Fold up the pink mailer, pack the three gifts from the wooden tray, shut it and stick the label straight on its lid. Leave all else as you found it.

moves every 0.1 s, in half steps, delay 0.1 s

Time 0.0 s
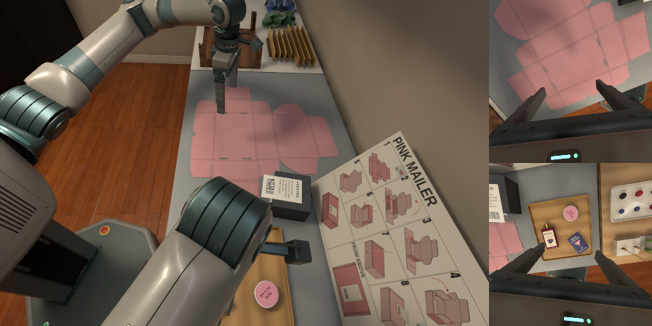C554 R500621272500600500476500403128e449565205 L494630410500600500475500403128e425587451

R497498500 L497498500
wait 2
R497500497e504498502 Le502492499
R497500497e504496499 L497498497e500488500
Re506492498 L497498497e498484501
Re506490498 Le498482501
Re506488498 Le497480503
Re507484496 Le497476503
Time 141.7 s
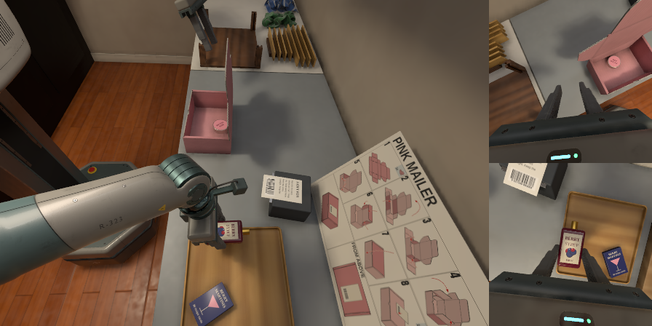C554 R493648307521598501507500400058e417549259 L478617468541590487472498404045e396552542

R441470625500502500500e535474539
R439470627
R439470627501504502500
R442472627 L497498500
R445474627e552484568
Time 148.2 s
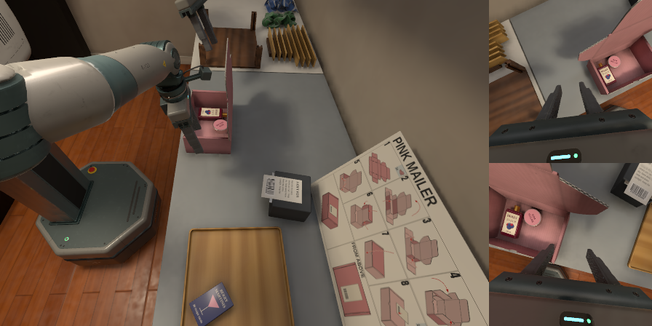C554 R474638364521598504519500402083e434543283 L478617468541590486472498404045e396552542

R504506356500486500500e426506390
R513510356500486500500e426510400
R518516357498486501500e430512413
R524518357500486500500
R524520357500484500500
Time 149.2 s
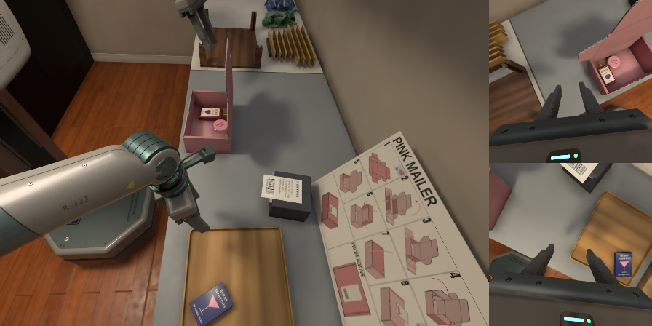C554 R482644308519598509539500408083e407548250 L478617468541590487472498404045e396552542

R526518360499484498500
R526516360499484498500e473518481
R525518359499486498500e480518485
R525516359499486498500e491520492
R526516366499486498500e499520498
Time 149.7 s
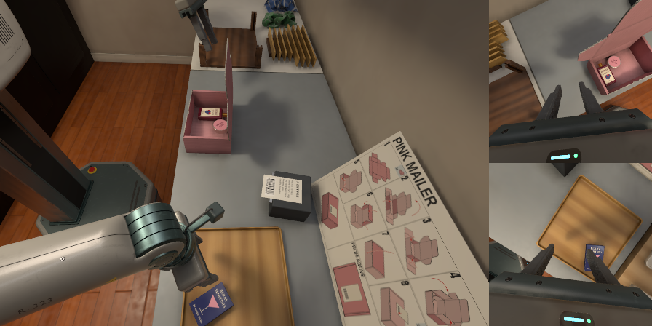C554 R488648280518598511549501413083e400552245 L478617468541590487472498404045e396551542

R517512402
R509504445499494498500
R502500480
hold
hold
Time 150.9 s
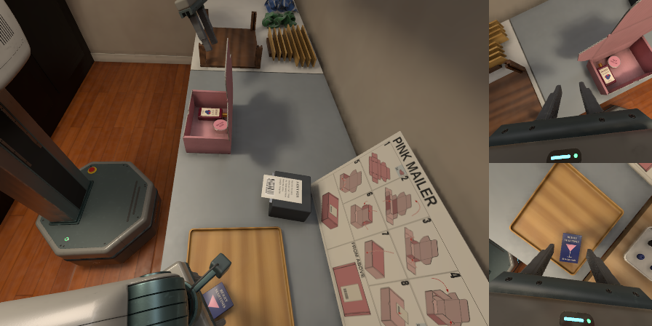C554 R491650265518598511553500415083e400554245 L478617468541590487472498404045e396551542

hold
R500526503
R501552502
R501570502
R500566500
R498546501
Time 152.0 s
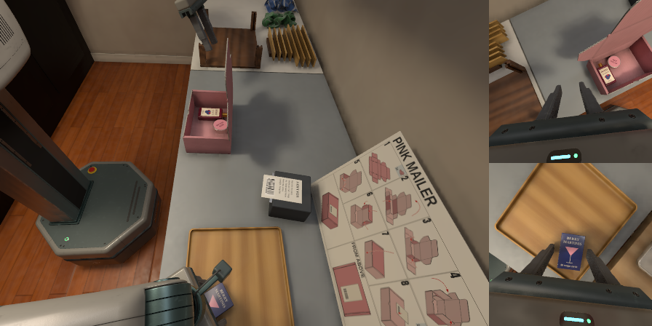C554 R492662265518598511553500415083e403560247 L478617468541590487472498404045e396551542

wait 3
R498498501
hold
hold
R496454508e497478497
R494414521e488460489
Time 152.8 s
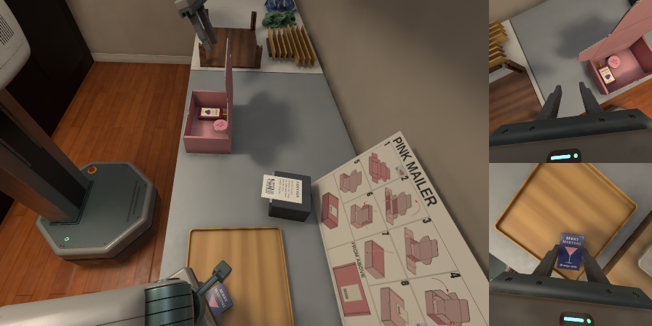C554 R492662265518598511553500415057e403560247 L478617468541590487472498404045e396552542

R487402556500504500500e488452492
R478422595500510500500e496456498
R471450624498514501500
R471468639500516500500
R469474644501516502500
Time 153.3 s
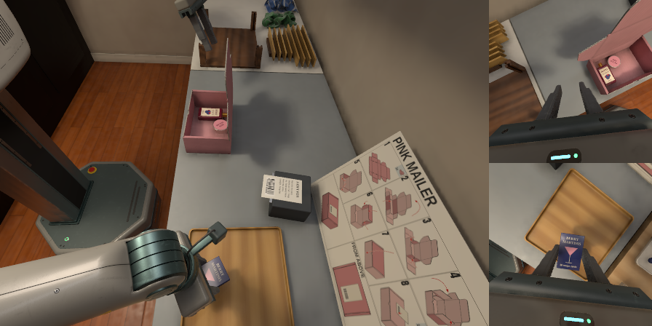C554 R488648282519598509548499412057e401551246 L478617468541590487472498404045e396552542

R467478645501516502500
R467478645501516502500e549482537
R467478645500516500500e554478543
R469478646502516499500e561478551
R466478646502516499500e563478557
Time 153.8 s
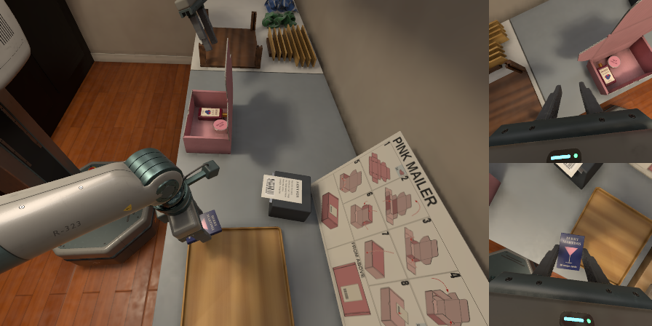C554 R482644311520598507538499407057e410547253 L478617468541590487472499404045e396551542

R466478646501516502500
R467478645501516502500
R470478645501514502500
R472480644500516500500e576484588
R479484646502516499500e580484605
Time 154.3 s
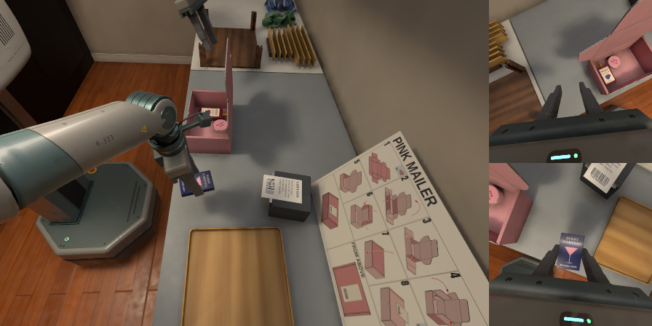C554 R477640337520598505528499404057e420544263 L478617468541590487472498404045e396552542

R487488647502518499500
R498492648503520500500
R507494648503522500500
R510496648500522500500e569502638
R511498647500522500500e562504646
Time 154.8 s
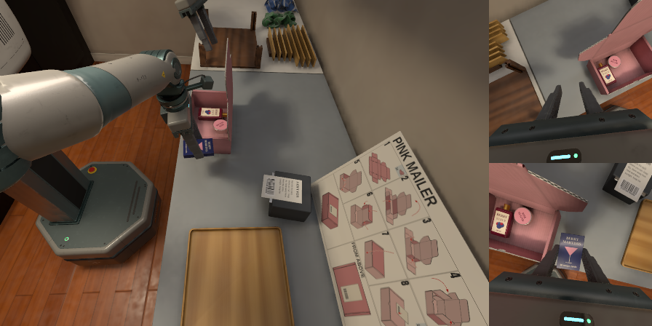C554 R476639366520598503515500401057e436542285 L478617468541590487472498404045e396552542

R511496647502522499500e554506648
R510498640502520499500e543510641
R507498601502514499500
R502498556502508499500
R501496520
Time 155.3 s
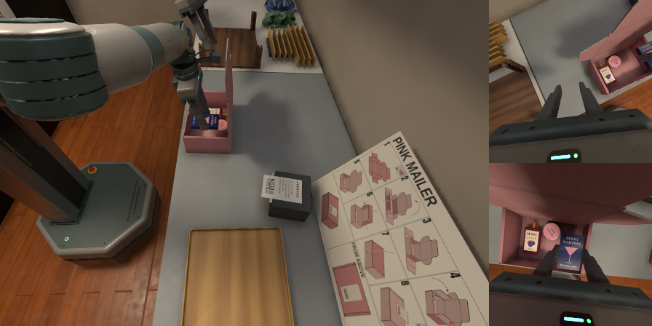C554 R478639393520598500501499400057e446543315 L478618468541590486472498404045e396552542

hold
hold
R497498500
R497506500
R499540498
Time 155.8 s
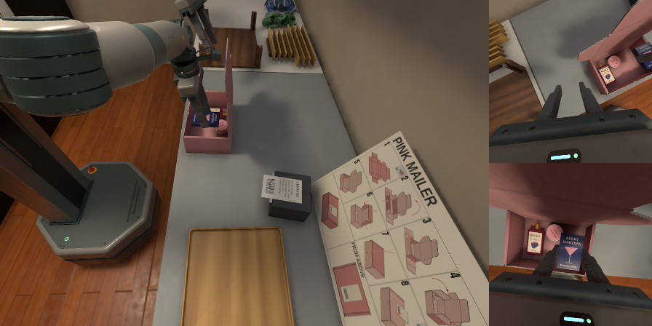C554 R478638394521598500501500400057e446543315 L478617468541590486472498404045e396552542

R499578498
R497610497e508572519
R499618498
R499598498
R497570497
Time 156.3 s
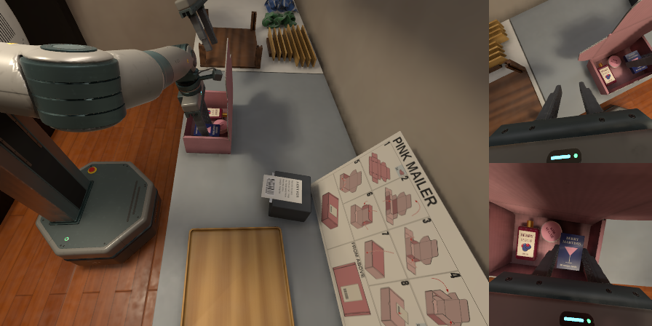C554 R478656394520598500501500400057e447553318 L478618468541590486472498404045e396552542

R497538497
R497516497500502500510
R497504497500502500509
hold
hold
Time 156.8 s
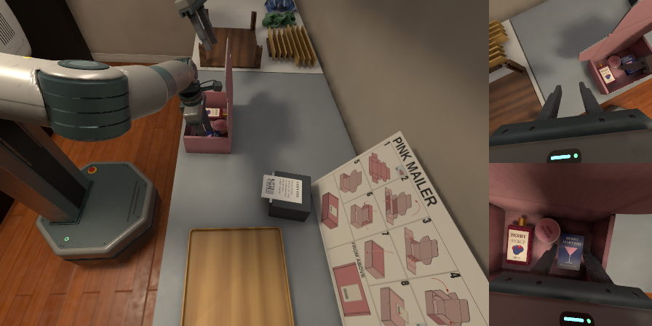C554 R478662394521598500500500400066e447559319 L478617468541590486472498404045e396552542

hold
hold
R497498500
hold
R497498497
R497498497
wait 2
R493452498 L498496488502514499500
R487406497e497438484 L498494478500530497500
R484366493e494412477 L497492471502542496500
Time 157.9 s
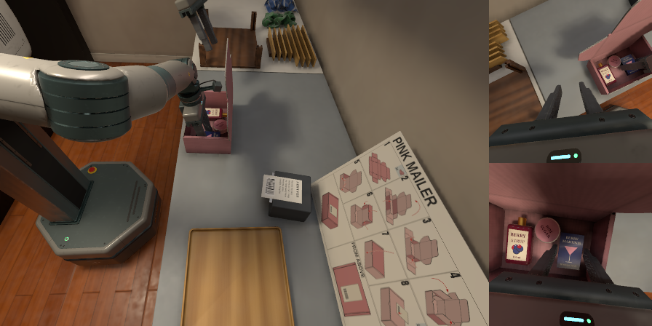C554 R478660394521598500500500400066e447556318 L478617467540590485469499405045e396552542

R483358486500496500497e490406472 L496492470500548494500
R486380478499484498500 L496494470502550496500
R491406474497470500500 L497492469500550494500
R496432467497460500500 L499492467502550496500
R499446462497452500495 L499492467500550494500
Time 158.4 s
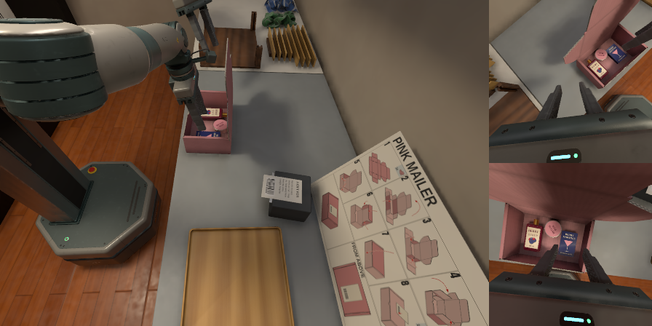C554 R475636391522598502510499400063e445540310 L477616462536589473439501420045e396552542

R500454456499450498500 L500492469502550496500
R501456455497448497497 L500492472500550494500
R500458453497448497500 L502492475502550493500
R503456453497448497500e474478444 L506492479502550493500
R501458452499448498500 L516488482502550496500
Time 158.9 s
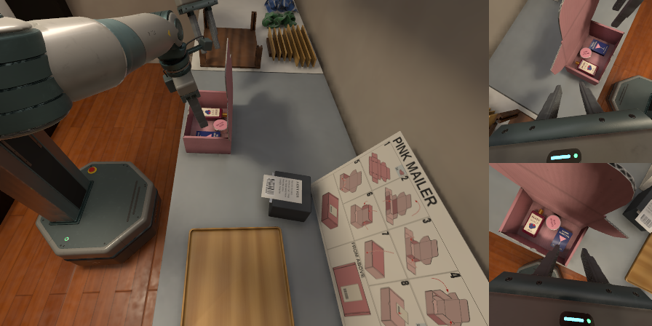C554 R476627382521597507543497410055e440536297 L478615456528589463416504446045e398554540

R501458452499448498495 L527484488502550496500
R501458452496448498500 L543480498502550496500
R501458452496448498497e483494470 L558478506502550493500e549500456
R503460453497448497500e473492452 L567476517503548495500
R505460456499448498500 L566476520500546494500
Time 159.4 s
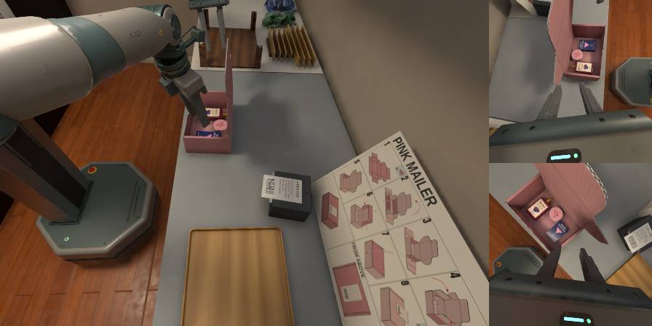C554 R477619373519597513572495431047e434533286 L486612456516588456403507478045e406554534

R512462461499448498500 L548482514502534496500
R521464469497448497500
R530468477497448497500
R538470486497448497497
R549474493497448497500
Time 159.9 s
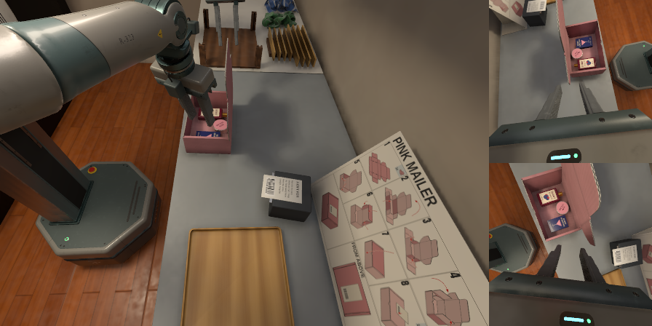C554 R480613367515597517590493458047e431533281 L493610458510588454400509496045e411554529

R557476499497448497500
R562478503497448497500e524508538
R559480505497450497500
R542486504499464498500
hold
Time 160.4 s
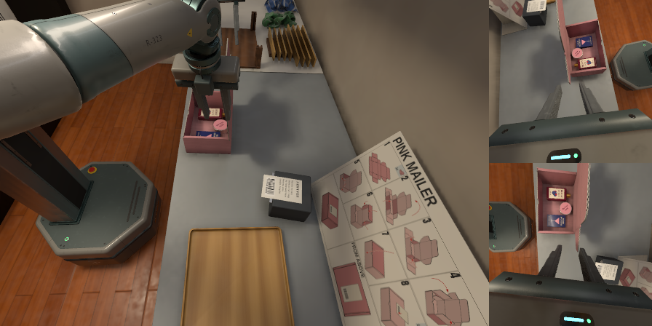C554 R492608367509597520600492495044e435535286 L494610458510589455401509496045e411554529

R507494499500492497500 L497496500
hold
hold
hold
R501516504500500500496 L501520489500502500495
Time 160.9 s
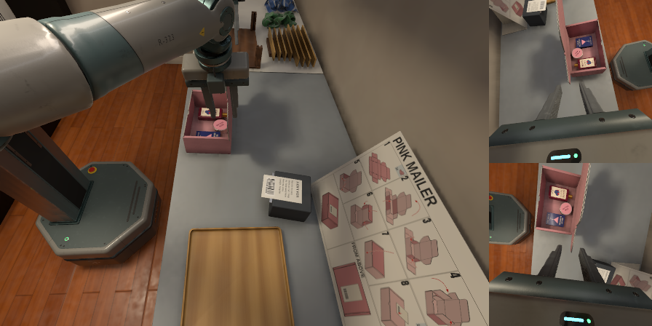C554 R494607367509597521600491501044e435535286 L494610458510589455401509496045e411554529

R504532507500500500491 L505542478500504500490
R503546510 L507560468501506502500
R505550509498500501495 L510566465501506502495e526532468
R503552510 L509566464501506502500e530528464
R503548510e514526520 L507562465500506500500
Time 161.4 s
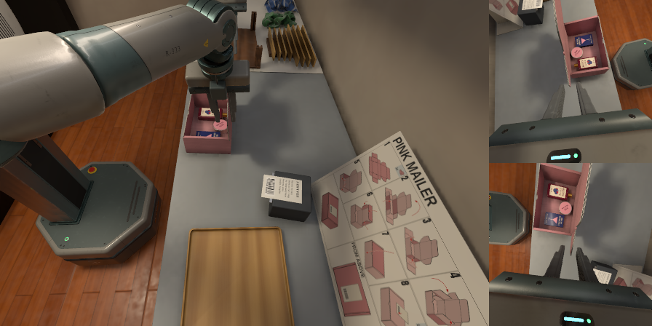C554 R495614369508598520600492502030e437539289 L495619454508589455400508499030e415559525

R501534507501500502500e510520515 L502544475500504500500
L501522486
hold
L497502497
hold
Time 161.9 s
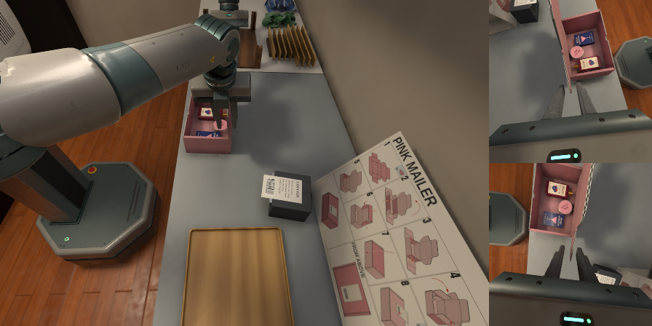C554 R496620370507598521600492502030e438541290 L496626450507589455400508501030e417561522

R498498501500500500470 L499498498500500500470
L499498498
hold
hold
hold
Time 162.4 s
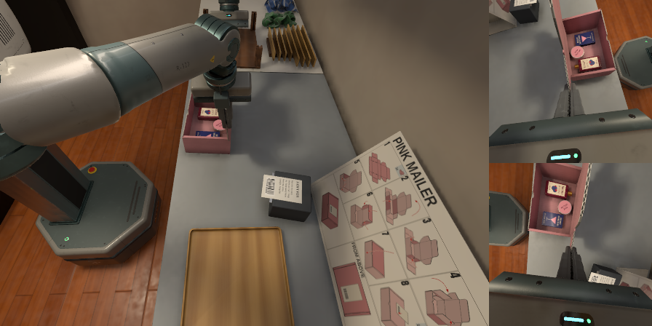C554 R496620370507598521600492501002e438541290 L496626450507589455400508501002e417561522

hold
hold
R497500500500498500500
L496496498
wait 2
L497496497
hold
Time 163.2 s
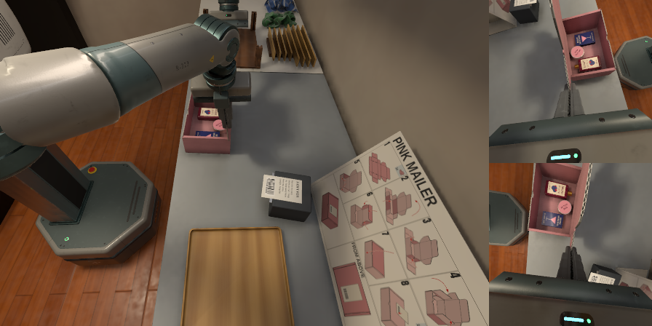C554 R496620370508597521600492502002e438541290 L496626450507589455400508501002e417561522

hold
R490500501500516500500 L490498498500484500500
R484500500503530500500 L483498496497470500500
R478500502503542500500 L478500495497456500500
R477500504504548502500 L474500493496452501500
R475500505504550502500 L474500493496452501500
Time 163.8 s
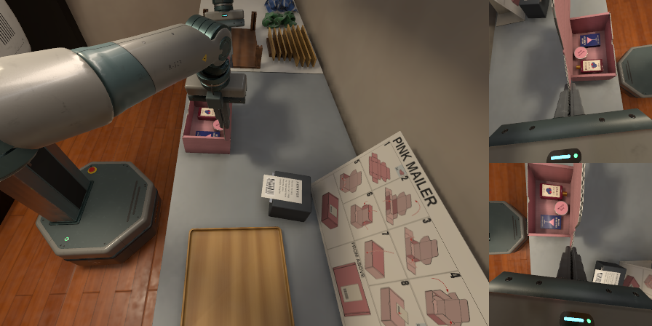C554 R494620370512597521598491483002e436540288 L494627450516588455402508481002e412561528

R477500506504550502500 L475498492496452501500
R478500508504550502500e498486501 L475498489496450501500
R478500508504550502500e501484507 L476498487496450501500
R479500510504550502500e503482513 L477498485496450501500
R481500511504550502500 L477498485496452501500
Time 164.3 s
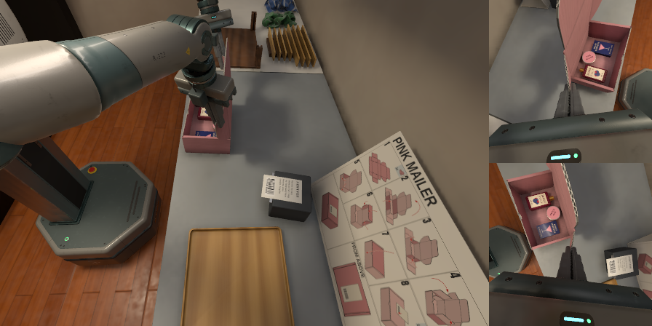C554 R490620371519597518587493451002e435537287 L489627448530587461414507449002e407559533

R480500514504550502500 L479498484496452501500
R480500514504550502500 L480498483496452501500
R482500515504550502500 L482498481496450501500e509496492
R483500517504548502500 L480498480496450501500
R484500516504548502500 L482498479496450501500
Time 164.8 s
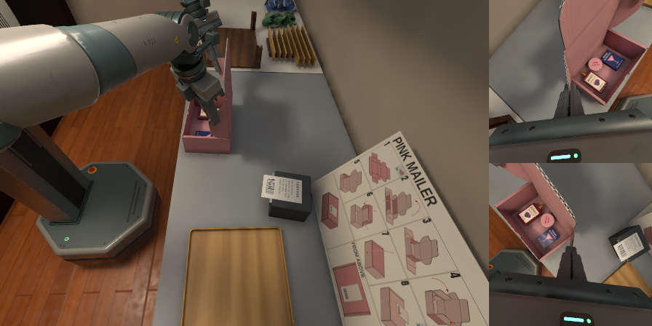C554 R487620374523596514567494426002e436535289 L486627445541586470434505425002e407559533

R486500517503548500500 L485498479496452501500
R487500519503550500500e515490534 L486498478494452500500
R487500519504550499500e515490537 L489498478496452498500
R490500519506550500500e515492537 L491496476496450501500
R491500521506550500500 L492496475496450501500
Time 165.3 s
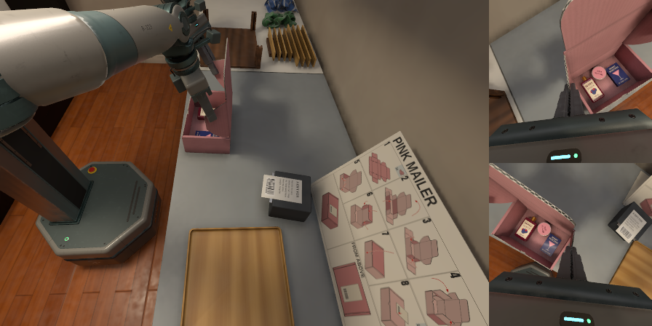C554 R485621378528596507535497407002e438532295 L483628441550585484466503406002e412560527

R493500519504550502500 L492496475496452501500
R494500521504548502500 L494498474496452501500
R494500521503548500500 L495498475497452500500
R493502519503546497500 L495500475496454498500
R483508514504534483500 L489506483497466484500
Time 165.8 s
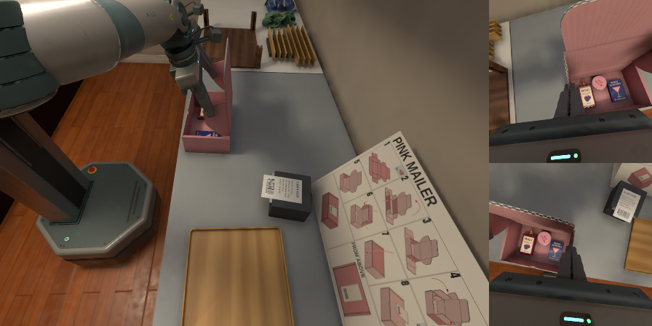C554 R484621381529596501505499400002e441532301 L483628437552585498496500400002e419562519

R472518508503520469500e506500516 L481516490497480469500
R463526502502508456500 L473524496500492456500
R459532501501502452500 L470528499500498450500
R460536499500500450500 L473532499500500450500e483578501
R463538500500500450500 L477534498502500449500e483582499
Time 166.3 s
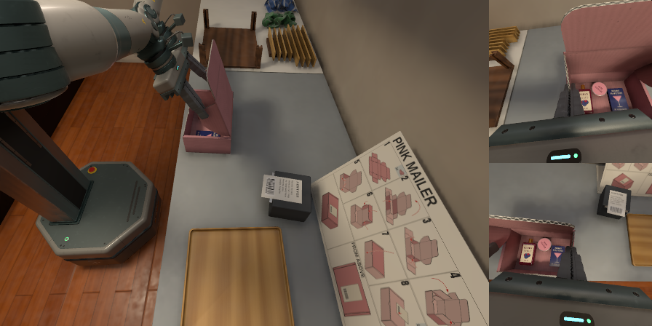C554 R479625382551586499494502400002e442532305 L479632435571570503507498400002e420571516

R466540500500500450500 L480534498500500448500e482584491
R469540500501500452500 L480534498501500452500
R477530501502500465500 L485522497500498463500
L490510498
hold
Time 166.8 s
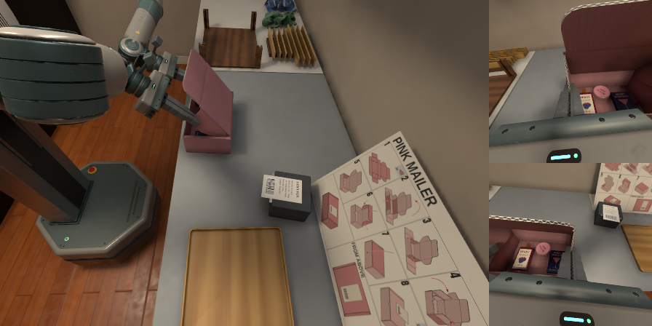C554 R473632382577564499495504400002e446547314 L476639435590543504506495400002e416589515

R494502500
hold
hold
R499498498500500500500
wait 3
R497498500500500500516
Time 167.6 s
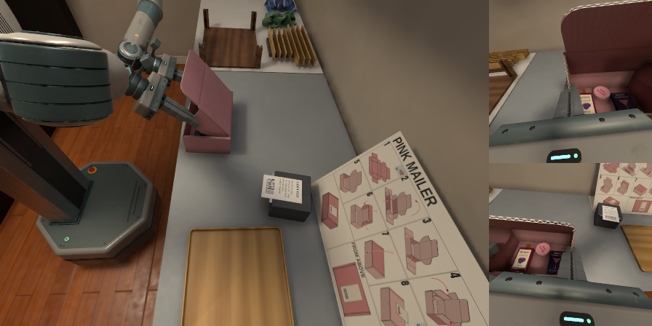C554 R473632382577564499495504400002e446547314 L476639435591542504506495400002e416589515

hold
hold
R499498498 L497498500502500499500
R496496498
R472476492500498500500 L498498501504506499500
R442450486498496501504e495466491 L498498504509512498500
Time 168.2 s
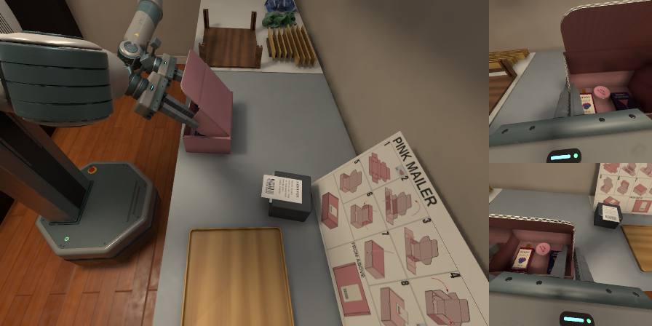C554 R473632382577564499495504400018e446547314 L476639435590543503506495400002e416589515

R438438476492486506500e485444473 L498498504509512498500
R455442465486476512503e475424445
R478452456480466514500e463414419
R495460447477460516504
R502464446476458518500
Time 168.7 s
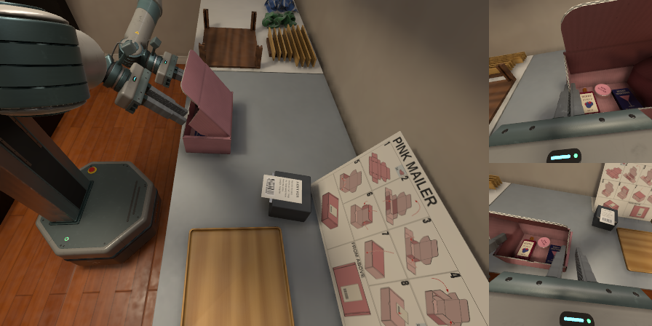C554 R465622377573568504509497400029e441533303 L476639436590543500500499400002e415587517

R506462448476458518500e437428396
R514462457476458518500e437440404
R521464466479458518504e441462411
R529466478477456519500e450466435
R535468486477456519500
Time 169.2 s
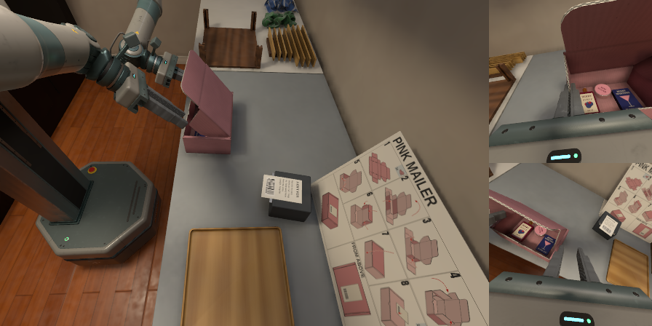C554 R467615368562578511538483409033e430521285 L476639436590543500500499400002e415587517

R541468497477456516500e474468478
R545470504477456516504e485476492
R548470507477456516500
R549470509477456516500
R549470511477456516500
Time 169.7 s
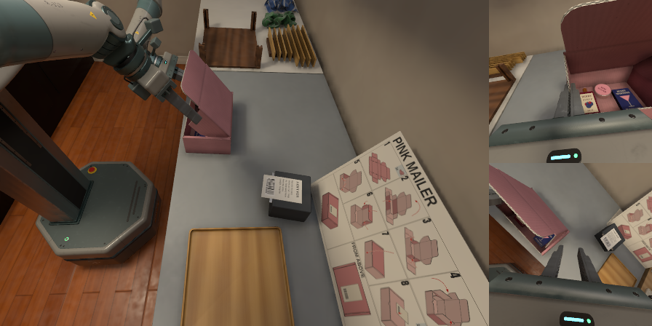C554 R476610367547587514565476428037e426515283 L476639436590543500500499400002e415587517

R544472515477456516505
R541474523477456516500
R537478534477456516504
R528482555477456516500
R519486578477456516505
